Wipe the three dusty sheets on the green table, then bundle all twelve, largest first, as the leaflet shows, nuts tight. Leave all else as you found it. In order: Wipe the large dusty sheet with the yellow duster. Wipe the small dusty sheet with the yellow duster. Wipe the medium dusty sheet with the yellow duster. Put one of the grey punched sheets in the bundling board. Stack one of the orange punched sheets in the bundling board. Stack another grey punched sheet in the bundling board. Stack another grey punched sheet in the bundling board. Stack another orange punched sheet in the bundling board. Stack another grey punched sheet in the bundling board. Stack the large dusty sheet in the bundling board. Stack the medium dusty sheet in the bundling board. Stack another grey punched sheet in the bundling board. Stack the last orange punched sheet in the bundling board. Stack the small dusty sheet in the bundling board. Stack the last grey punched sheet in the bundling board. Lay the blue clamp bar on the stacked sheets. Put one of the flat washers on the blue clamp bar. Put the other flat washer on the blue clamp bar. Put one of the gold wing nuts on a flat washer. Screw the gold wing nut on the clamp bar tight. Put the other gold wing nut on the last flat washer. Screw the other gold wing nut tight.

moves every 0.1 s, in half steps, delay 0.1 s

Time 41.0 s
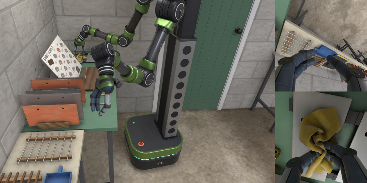C535 R381691666491599496591510540000t500495644i512508645m488508646e484644644 L468635407476592469562490422024t500521646i512480646m488480646e516639488

R493506607
R489506589
R483506556
R484506505
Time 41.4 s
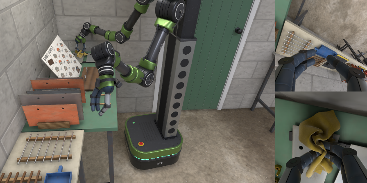C535 R379691683491599495591510539000t500495644i512508645m488508646e478640652 L468635407476592469562490422024t500521646i512480646m488480646e516639488

R494506454
R507506417
R514506399
R517506394
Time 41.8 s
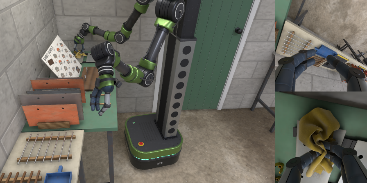C535 R378691676491600496591510539000t500495644i512508645m488508646e477640651 L468635407476592469562490422024t500521646i512480646m488480646e516639488

R517506392
R517508392
R517508394
R509508413
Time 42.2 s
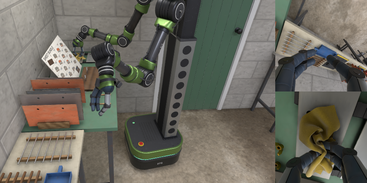C535 R380691657491600496591510539000t500495644i512508645m488508646e483644643 L468635407476592469562490422024t500521646i512480646m488480646e516639488

R495508444
R485508491
R486506543
R487506581
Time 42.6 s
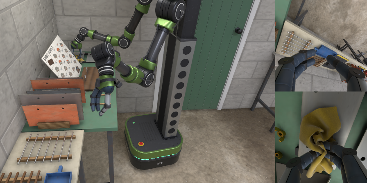C535 R378691649491600496591510540000t500495644i512508645m488508646e484645639 L469635407476592469562490422024t500521646i512480646m488480646e516639488

R490506603
R491506609
R493506609
R493506609
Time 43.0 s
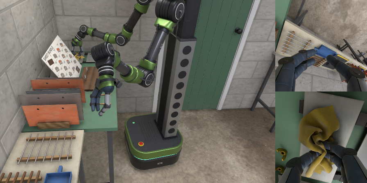C535 R376691666491599496591510539000t500495644i512508645m488508646e479642645 L469635407476592469562490422024t500521646i512480646m488480646e516639488

R493506607
R489506587
R482506554
R484506505
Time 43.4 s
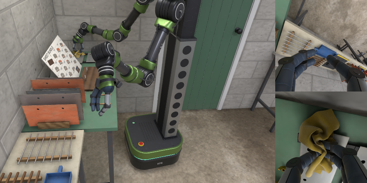C535 R374691682491599495591510539000t500495644i512508645m488508646e473637653 L468635407476592469562490422024t500521646i512480646m488480646e516639488

R494506456
R507506419
R516506398
R517506392
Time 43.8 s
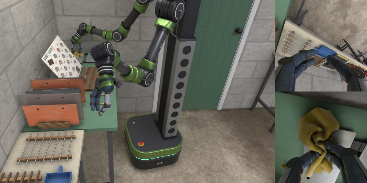C535 R372691675491599496591510539000t500495644i512508645m488508646e472637652 L468635407476592469562490422024t500521646i512480646m488480646e516639488

R517508392498500500500
R517508394
R517508394
R515508412
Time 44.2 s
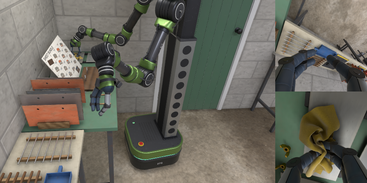C535 R374691659490599496591510539000t500495644i512508645m488508646e478642644 L468635407476592469562490422024t500521646i512480646m488480646e516639488

R511508445
hold
hold
hold
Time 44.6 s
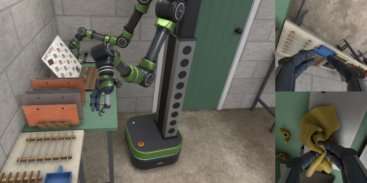C535 R375691648490599496591510539000t500495644i512508645m488508646e481644639 L468635407476592469562490422024t500521646i512480646m488480646e516639488

hold
R510478499
R516444501
R524404502
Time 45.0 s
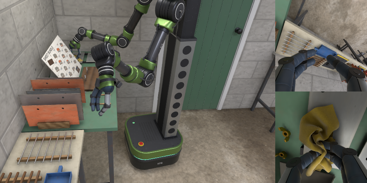C535 R376691648491599495591510539000t500495644i512508645m488508646e481644639 L468635407476592469562490422024t500521646i512480646m488480646e516639488

R532382499
R547380482500494500500
R561392461500488500500
R577414437502480500500
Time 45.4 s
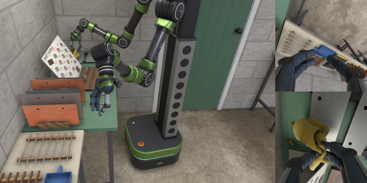C535 R382671646490599495591511541000t500495644i512508645m488508646e483645639 L468635407476592469562490422024t500521646i512480646m488480646e516639488

R586434423502476500500
R591452408502472498500
R588460400502472498500
R583470393502472498500
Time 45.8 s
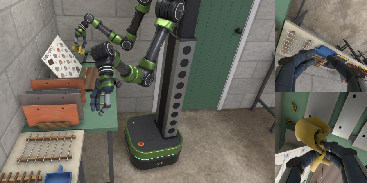C535 R395660633490599496584510553000t500495644i512508645m488508646e490648635 L468635407476592469562490422024t500521646i512480646m488480646e516639488

R579476389502472500500
R577484383502472500500
R572488382502474498500
R566492378502474498500
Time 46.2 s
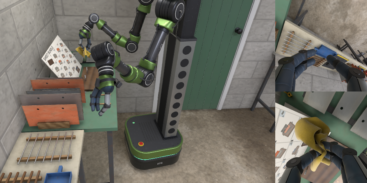C535 R409656613491600496574509566000t500495644i512508645m488508646e498650631 L468635407476592469562490422024t500521646i512480646m488480646e516639488

R562496376500476498500
R558500377500476498500
R556502377500476498500
R554506375502476500500
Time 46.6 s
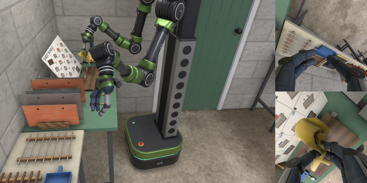C535 R418655594492600496565508575000t500495644i512508645m488508646e502651627 L468635407476592469562490422024t500521646i512480646m488480646e516639488

R552508373500478500500
R550510373500478500500
R548510374500478498500
R546512372502478498500
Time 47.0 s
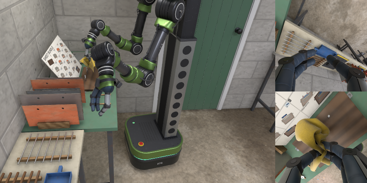C535 R427657570493600497553506584000t500496644i512508645m488508646e503651623 L468635407476592469562490422024t500521646i512480646m488480646e516639488

R544512372502478498500
R542512372500478498500
R540512372500478498500
R540514372500478498500
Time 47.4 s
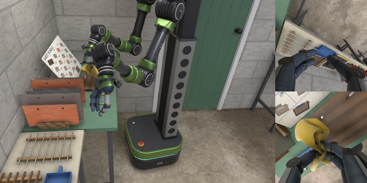C535 R434659547495600498542504591000t500496644i512508645m488508646e500649615 L468635407476592469562490422024t500521646i512480646m488480646e516639488

R539514370500478498500
R537514370500478498500
R537512370500478498500
R537512370500478498500
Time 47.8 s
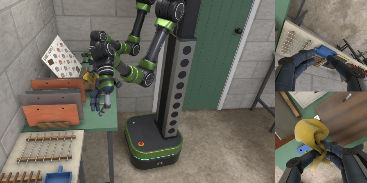C535 R441662524496600499530502595000t500496644i512508645m488508646e497646604 L468635407476592469562490422024t500521646i512480646m488480646e516639488

R537512370500478498500
R535510371500478498500
R535508371500478498500
R535504371500476498500
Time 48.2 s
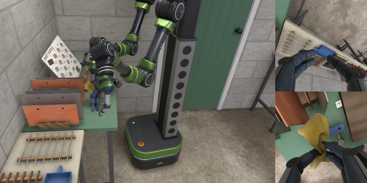C535 R447665501498600500517501599000t500496644i512508645m488508646e494639591 L468635407476592469562490422024t500521646i512480646m488480646e516639489

R536504373500476496500
R534516381500478496500
R531530393500480496500
R522556426498486498500
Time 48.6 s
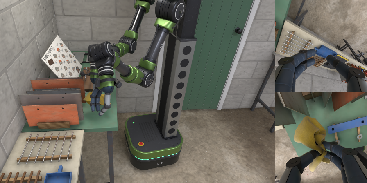C535 R453667479500600501503499600000t500496644i512508645m488508646e491629575 L468635407476592469562490422024t500521646i512480646m488480646e516639489

R512576457498492500500
R505592486498496500500
R500596498
R498590504
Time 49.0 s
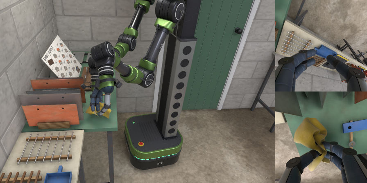C535 R456678471501600501498499600000t500496644i512508645m488508646e491622567 L468635407476592469562490422024t500521646i512480646m488480646e516640489

R498578504
R500552504
R500526504
hold
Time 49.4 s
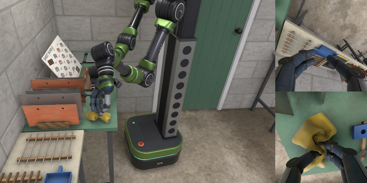C535 R455692471501600501498499600000t500496644i512508645m488508646e490620566 L468635407476592469562490422024t500521646i512480646m488480646e516640489

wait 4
R502496502
hold
hold
hold
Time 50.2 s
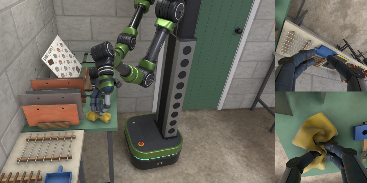C535 R455693471501600500498500600000t500496644i512508645m488508646e490620566 L468635407476592469562490422024t500521646i512480646m488480646e516639489

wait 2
Rt500530479i500476487m500474486
Rt500511495i500494499m500493498
Rt500466508i500533507m500534507
Rt500434503i500557504m500560502
Rt500436501i500561499m500554501
Rt500456493i500541493m500541493
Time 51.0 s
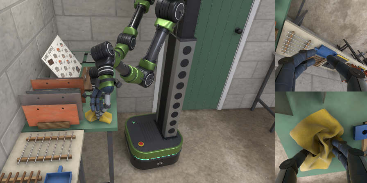C535 R455693471501600500498500600075t500453653i512546653m488546653e490620566 L468635407476592469562490422024t500521646i512480646m488480646e516639489

Ri500518494
Rt500493497
R502496504i500504499m500504499
R502490504i500504499m500501500
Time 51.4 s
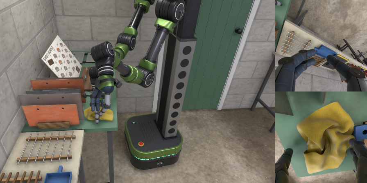C535 R455693471501600500498500600126t500425645i512571647m488574647e490620566 L468635407476592469562490422024t500521646i512480646m488480646e516639489

R502482504i500504499
R502476504
R502470504
R502452504i500499500
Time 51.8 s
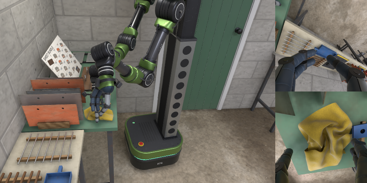C535 R455690471501600500498500600126t500425645i512575646m488574647e490621567 L468635407476592469562490422024t500521646i512480646m488480646e516639489

R500430506i500499500
R497406518498504500500
R493396541498506500500
R484414578496512500500
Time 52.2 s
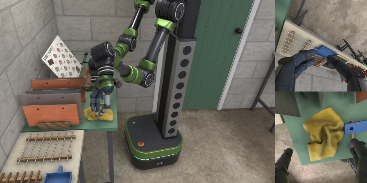C535 R455678473501600500499500600126t500425645i512574647m488574647e491623569 L468635407476592469562490422024t500521646i512480646m488480646e516639489

R477442608494516500500
R473468631492520501500
R471480637490522503500
R471484639492524503500
